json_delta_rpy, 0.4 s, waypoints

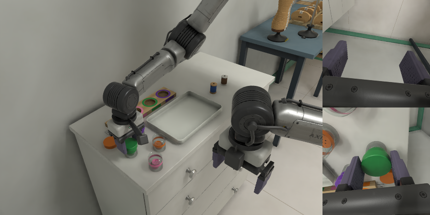R 503 -351 50, 0 0 -100, 100 -3 0, 48. L 448 -16 141, 0 0 -100, 0 100 0, 94. Base. Camera 823 136 618, -55 -57 -61, -69 72 -5

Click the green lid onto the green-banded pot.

{"right": {"position": {"x": -3.2, "y": 0.2, "z": -14.0}, "rotation": {"roll": 0.0, "pitch": -0.4, "yaw": -0.2}, "grip": 0.41}, "base": {"forward": -0.5, "left": 0.0, "turn_left": 0.0}}
